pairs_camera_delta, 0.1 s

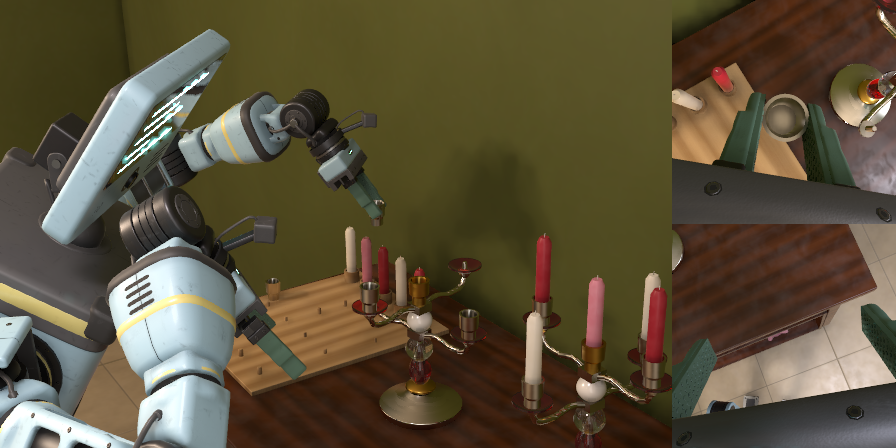R -69 142 1213, 57 67 48, 34 33 -88, 110. L 71 -30 1819, 60 78 16, -24 37 -90, 29. Base. Camera 928, -4 -93 -37

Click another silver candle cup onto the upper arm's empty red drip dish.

R: position x=+0 y=+1 z=+0 rotation rx=+0.0 ry=+0.0 rz=+0.1 | L: position x=+33 y=+8 z=-42 rotation rx=+0.0 ry=+0.0 rz=+0.0 grip=-10 | base forward=+0 left=+0 turn_left=+0.0
